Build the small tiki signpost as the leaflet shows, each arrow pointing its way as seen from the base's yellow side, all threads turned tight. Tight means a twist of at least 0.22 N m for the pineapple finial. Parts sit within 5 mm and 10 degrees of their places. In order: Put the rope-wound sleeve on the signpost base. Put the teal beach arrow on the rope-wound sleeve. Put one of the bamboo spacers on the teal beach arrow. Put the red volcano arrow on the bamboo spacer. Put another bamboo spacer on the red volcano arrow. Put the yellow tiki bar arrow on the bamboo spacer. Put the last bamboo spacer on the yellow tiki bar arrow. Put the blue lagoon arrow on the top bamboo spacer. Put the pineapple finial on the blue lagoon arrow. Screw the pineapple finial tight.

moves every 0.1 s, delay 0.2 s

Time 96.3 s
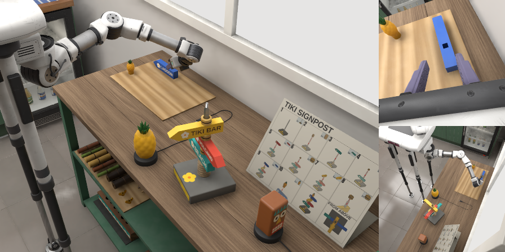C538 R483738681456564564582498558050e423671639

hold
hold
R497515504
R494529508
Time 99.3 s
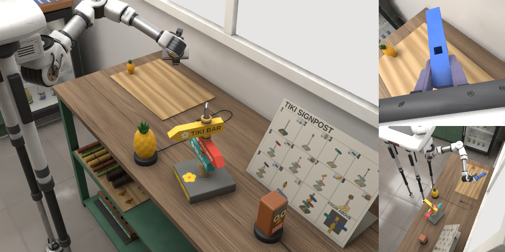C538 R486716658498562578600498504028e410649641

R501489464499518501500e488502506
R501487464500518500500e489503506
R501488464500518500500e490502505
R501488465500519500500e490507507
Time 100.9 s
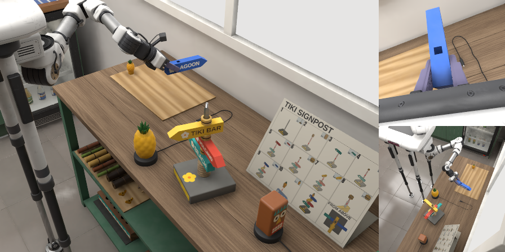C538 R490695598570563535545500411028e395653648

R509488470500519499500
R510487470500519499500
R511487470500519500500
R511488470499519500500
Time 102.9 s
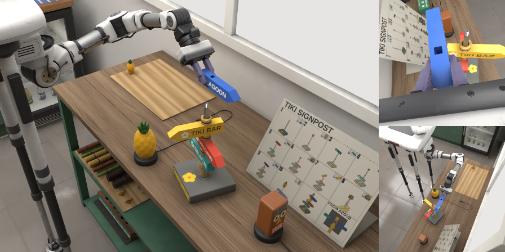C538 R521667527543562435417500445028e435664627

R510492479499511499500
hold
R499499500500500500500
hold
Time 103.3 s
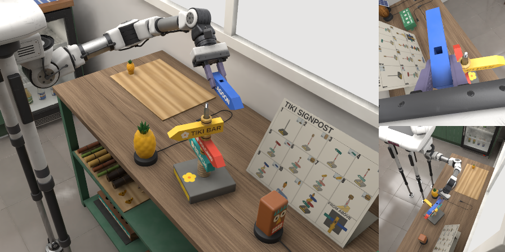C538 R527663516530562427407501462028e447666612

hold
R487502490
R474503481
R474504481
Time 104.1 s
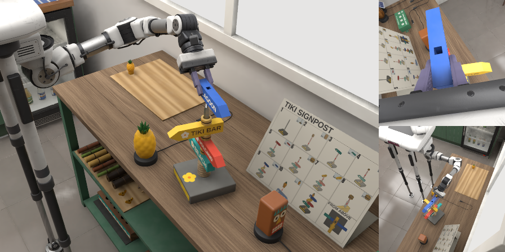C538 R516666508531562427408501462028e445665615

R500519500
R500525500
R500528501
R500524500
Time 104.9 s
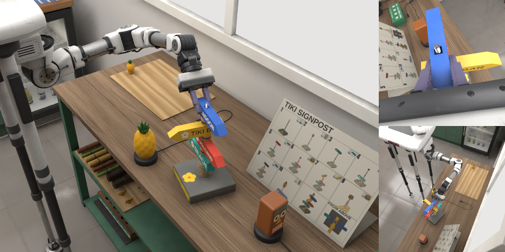C538 R516682509531561427408501462028e444674618

R500502500501500500522
hold
hold
hold
hold
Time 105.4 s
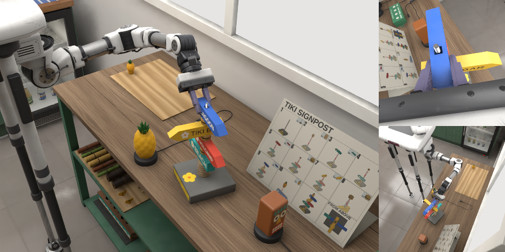C538 R516682509531561427408501461028e444674618

R500500500
R497493509
R490480526499500500500
R484474539499499500500e480499525
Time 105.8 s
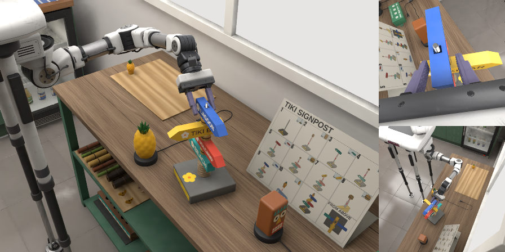C538 R516682509531562428408501462050e444674618

R481480545501499501500
R480493546504499502500
R479505546506498502500
R478514546506497503510
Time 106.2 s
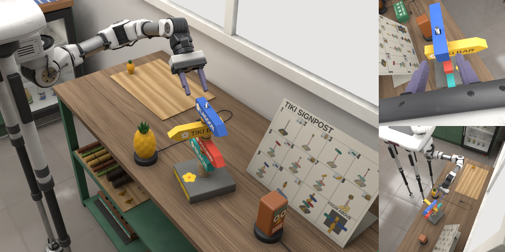C538 R509674526532562428408501460050e436673628

R478517547506497503500
R479518547507497504500
R479519547507497504500
R478519547507497504500
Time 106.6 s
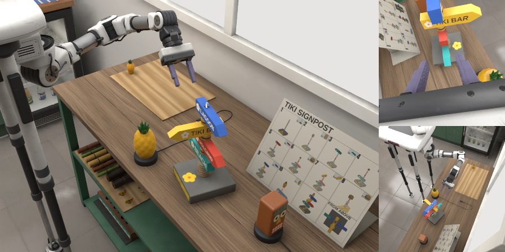C538 R500679544532569435410501457050e422674640

R478518546507496504500
R478518546507496504500
R478518547507497504500
R478518547506497504500
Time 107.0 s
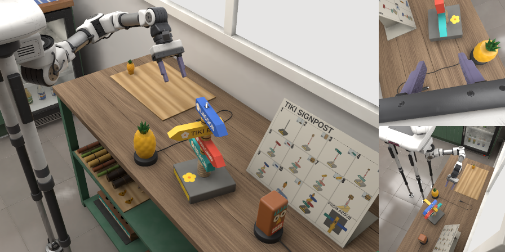C538 R490688567532578446413501451060e407676649

R478518546506497504500
R478517546507497504500
R478517547507496504500
R478517547506496505500
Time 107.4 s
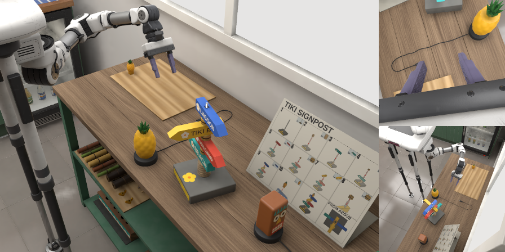C538 R480696587530584455415501447060e391679654

R478518546506497505500
R479517546507497504500
R478517547507496504500
R478517547506496505500
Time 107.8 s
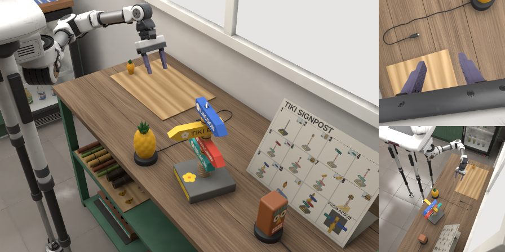C538 R470704608526590464418501442060e376680656

R478517547506497505500
R478517546506497505500
R477517547506496505500
R477517546506496505500
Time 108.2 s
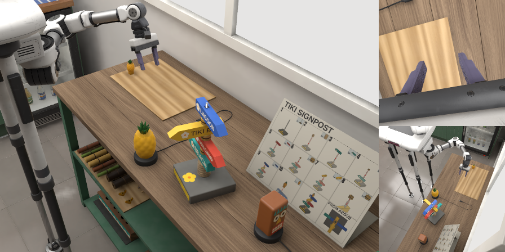C538 R460711628522594474422501438060e363681656

R478516546506497505500
R478516547506497505500e484502498
R477517547506496505500e486503498
R477517546506496505500
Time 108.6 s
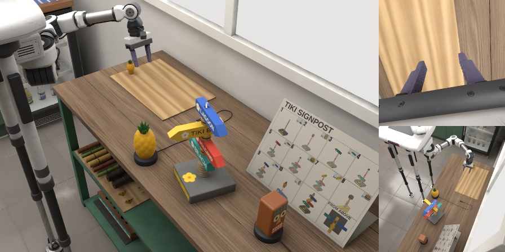C538 R451718649516597483425501434060e354681655

R478516547506497505500
R478516547506497505500
R477516546506496505500
R477516546505496505500
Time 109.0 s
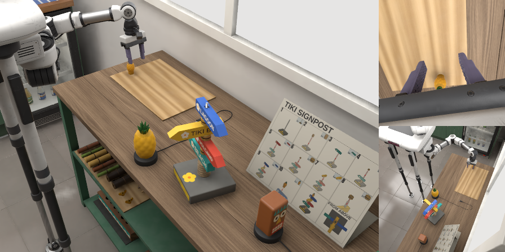C538 R441725669510599492428501430060e349682654

R478516546505496505500
R483513536505497504500
R492506517
hold
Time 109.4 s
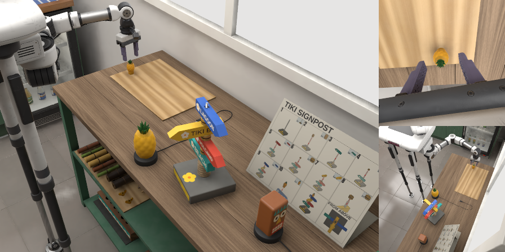C538 R431732690503600500433501426060e347681653

hold
hold
R500517499500500501500
R500532499
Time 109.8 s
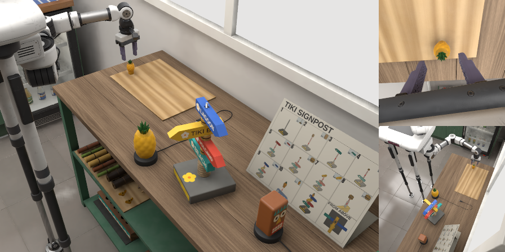C538 R430733692502600501433502426060e347681653

R500534499
R500527500
R500523500
R500520500
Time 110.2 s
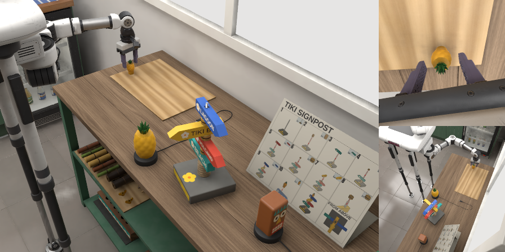C538 R430745692501600501433501426060e348686653

R500512500
hold
hold
R500500500500501500460
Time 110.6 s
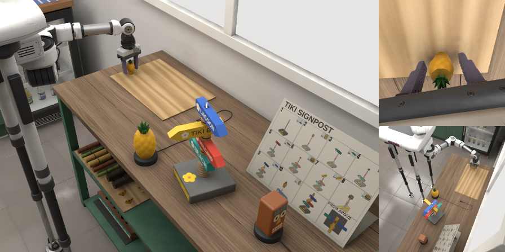C538 R429752692501600501433501426060e348690653

R500500500500501500460
R500500500500500500460
R500500500500500500460
R500500500500500500461
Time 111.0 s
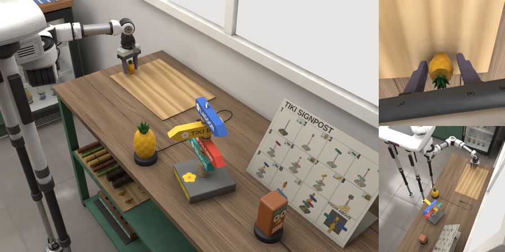C538 R429752692501600501432502426046e348690653

hold
R500496500
R500476500
R501455498500499500500
R503446492500496500500
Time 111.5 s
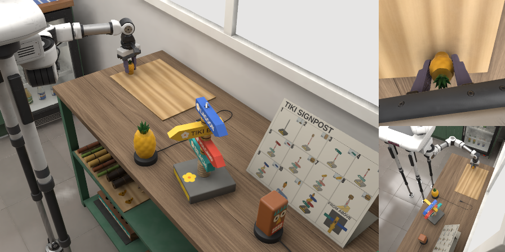C538 R429751692501600501433502426036e348690653

R506448485500494500500
R510453476500490500500
R514458468499487500500
R519463464499484500500
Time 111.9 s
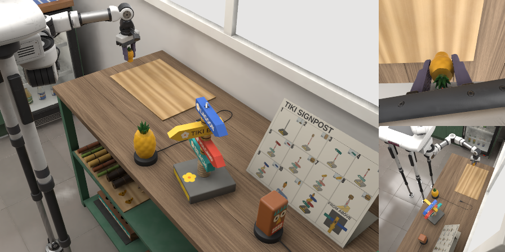C538 R431730688501600502436502423036e347679653

R523467462499482500500
R526469464499481500500
R529469466500481500500
R531469466500481500500
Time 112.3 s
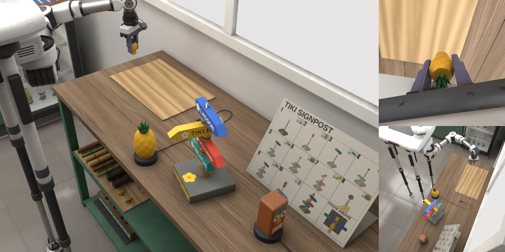C538 R439713673501600501456501410036e351669653

R531470465500481500500
R531471465500481500500e531481499
R530471464500482500500e532482498
R530472463500483499500e531478494
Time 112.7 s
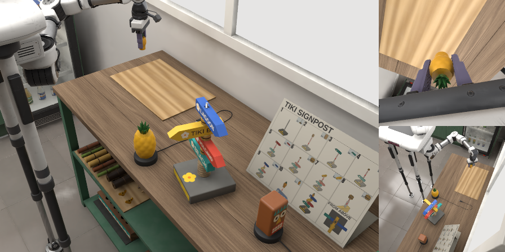C538 R452700657501600501484501401036e363659653

R529473463500483499500
R529472462499483500500
R528473460499483500500
R527474459500483500500
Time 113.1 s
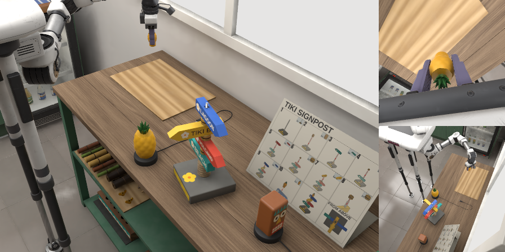C538 R465688641501600501510501401036e377650651

R526474459500484500500
R525476457500485499500
R524478456500485499500e535492484
R523480454500485500500e536495483
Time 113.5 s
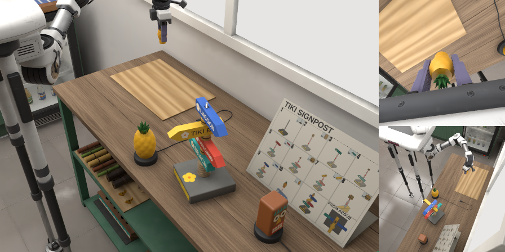C538 R477676623501600501535500406036e392640644

R522483453500485500500e534491479
R521486451500485500500e535496479
R519488450500486500500e534498478
R519491449500486500500e531496475
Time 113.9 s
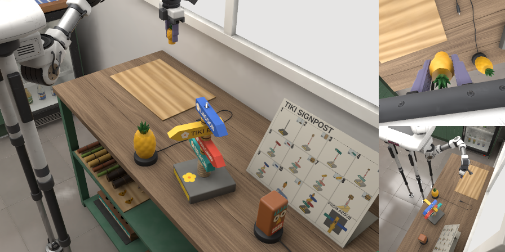C538 R487667603501600501556500417036e407635635

R517493448500486499500e533500474
R516494447500487499500e531501472
R515497447499487500500
R514499447499487500500
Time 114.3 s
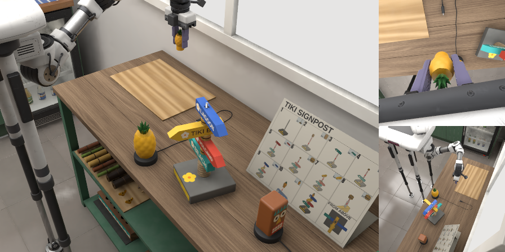C538 R495663581501600501572499431036e422634625

R512500446500487499500e528503468
R511500446500487499500e528506466
R511501446500486500500e524502462
R510501446500486500500
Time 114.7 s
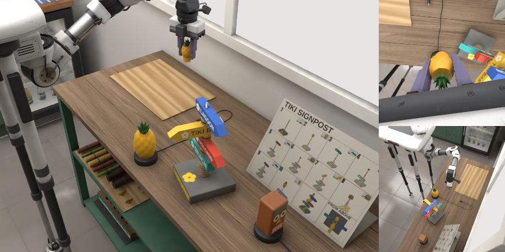C538 R501662557502600500585499447036e434634610

R508501445500486499500
R507501445499485499500
R507501445499485500500
R507501445500485500500
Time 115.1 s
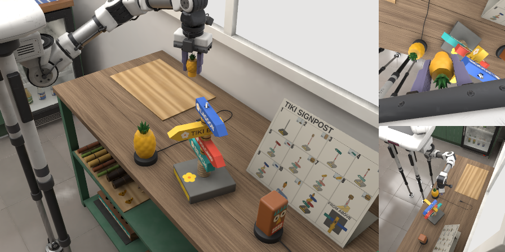C538 R506662533501600500594499466036e444634592

R507502445500484499500
R507502445500483499500
R507501450500484500500
R504501469500490500500
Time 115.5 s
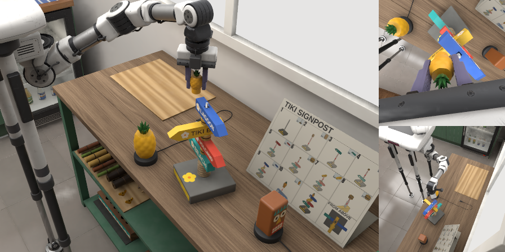C538 R509663509501600499599499489036e449635570

R501500489
hold
hold
R508505515
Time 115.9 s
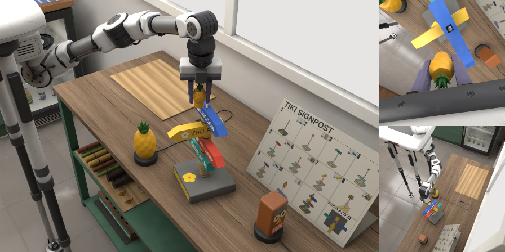C538 R511663495501600499600499505036e449637553

R516510529
R516510530499500500500
R510508520
R504504509
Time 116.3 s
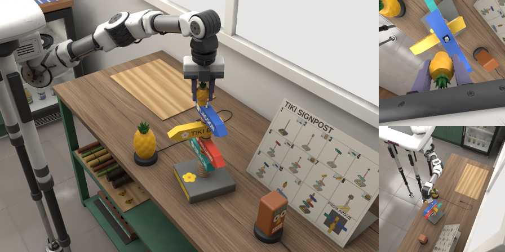C538 R514665501501600499600499505036e450638558

R501501502
hold
hold
R500501501
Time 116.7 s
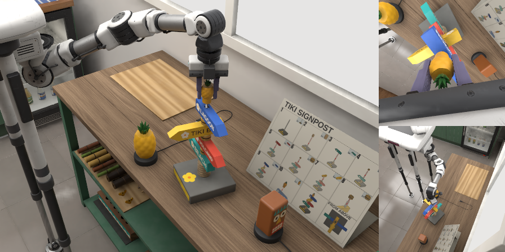C538 R517667506502600498600498504036e451639562

R500503500
R500505500
R500507500
R500505500
R500505500501500500500
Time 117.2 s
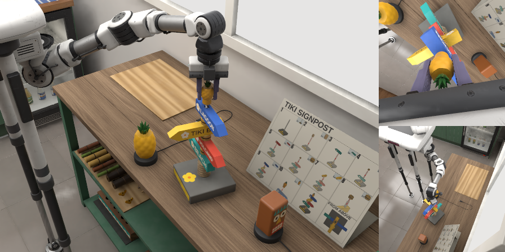C538 R517668507502600498600498504036e451639563

hold
hold
R500504501
R500502501
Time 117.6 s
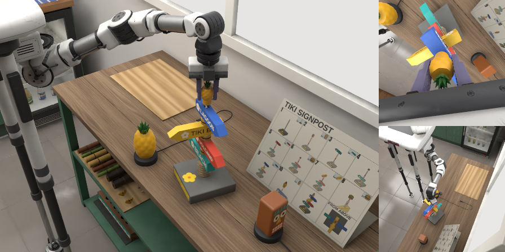C538 R517668507503600498600497504036e451639563

hold
R499502501
R499502500
R499502499
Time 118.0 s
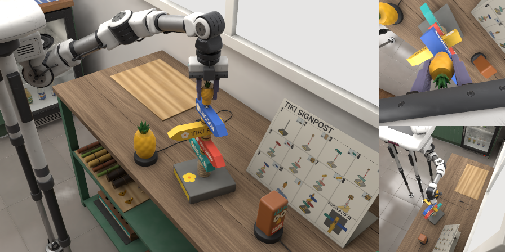C538 R517668507502600499600498504036e451639563

R500502498
hold
R501502498
hold
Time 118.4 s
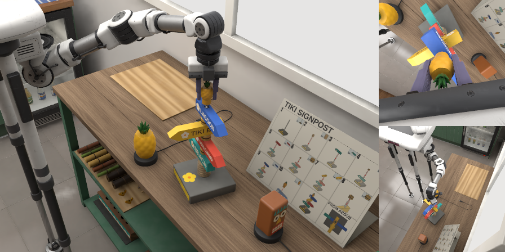C538 R517668507502600499600498504036e451639563

R502502498
R502501499
R501499501
hold
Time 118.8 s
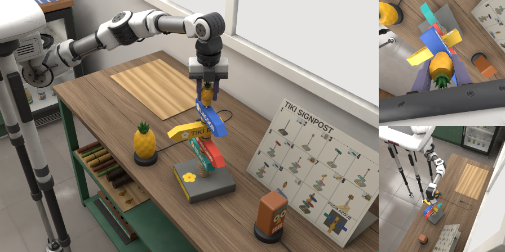C538 R517669506502600499600498504036e451639562

R501500502
hold
R500502502
R500503501
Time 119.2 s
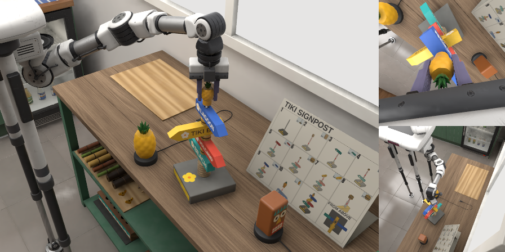C538 R517669506502600499600498504036e451639562

hold
hold
hold
R500504501
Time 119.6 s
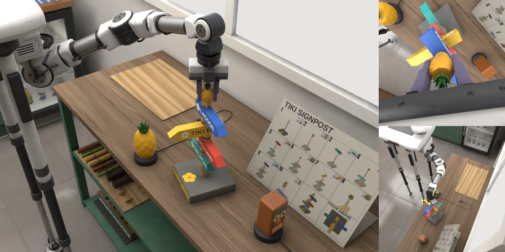C538 R517669507502600499600498504036e451639563

R500507501500504500500
R500505501500523500500
R500503502501542500500
R500503502501552500500
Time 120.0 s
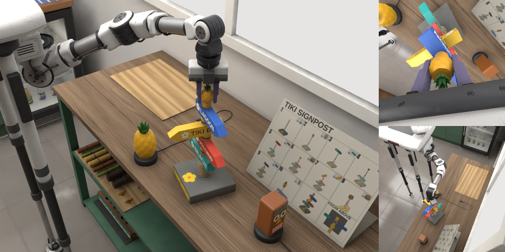C538 R517671506502600498600498497036e451640564

R500503502501554500500
R500503502501554500500
R500503502500554500500
R500503502500554500500
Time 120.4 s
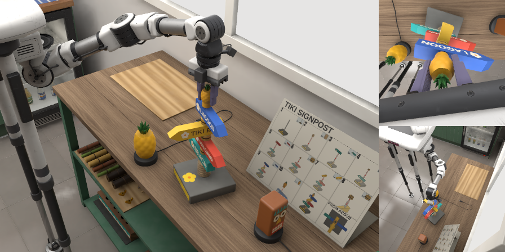C538 R517671506502600499570498429036e452641564

R500503502500554500500
R500503502501554500500
R500503502501554500500
R500503502501554500500
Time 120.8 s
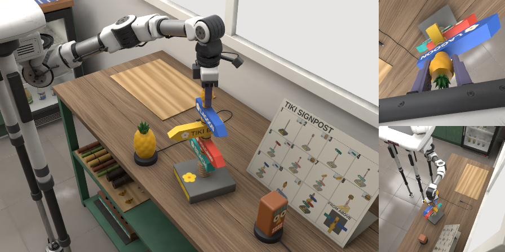C538 R517671506502600498497498400036e453643564

R500503502501554500500
R500503502501554500500
R500503502501554500500
R500503502501554500500
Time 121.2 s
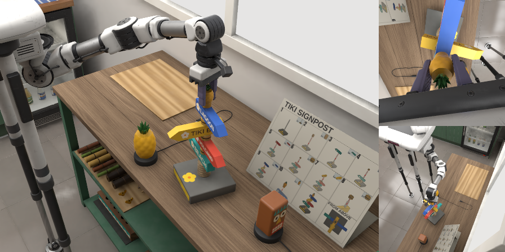C538 R517671506502600498426500433036e454644564

R500503502501554499500
R500503502501554499500
R500503502501554499500
R500503502501554499500
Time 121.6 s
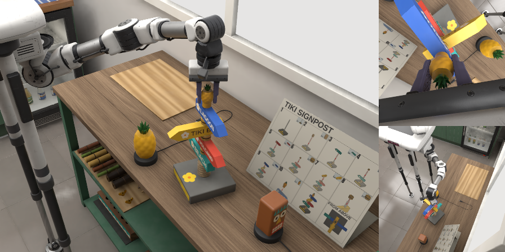C538 R517671506502600498400502507036e454646564

R500503502501554499500
R500503502501554500500
R500502502501554500500
R500502502501555500500
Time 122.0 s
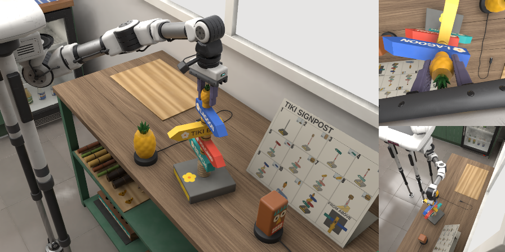C538 R517671506502600498436503577036e455647564

R500502502501555500500
R500502502501554500500
R500502502501550500500
R500502502501531500500
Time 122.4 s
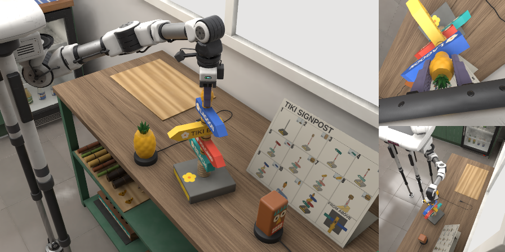C538 R517671506502600498513502599036e455647564

R500502502501512500500
hold
hold
R500502502501500500513
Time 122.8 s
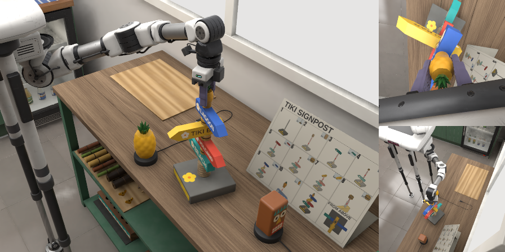C538 R517671506502600498548501587036e455648564

hold
hold
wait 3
R500500499500496500500
R500500499500477500500
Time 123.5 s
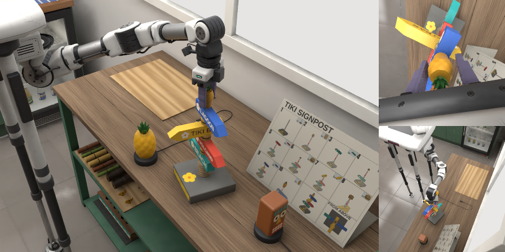C538 R517671507502600499549500587049e455648564

R500500500500458500500
R500500500500449500500
R500500500499447500500
R500500500499447500500
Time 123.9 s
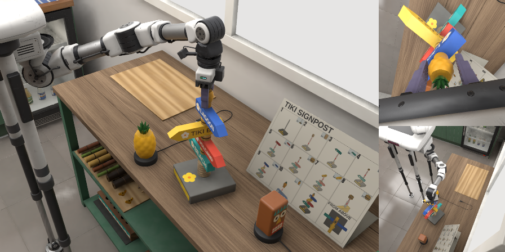C538 R517671507502600499518501598049e455648564

R500500501500447500500
R500500500500447500500
R500500500500447500500
R500500500500447500500
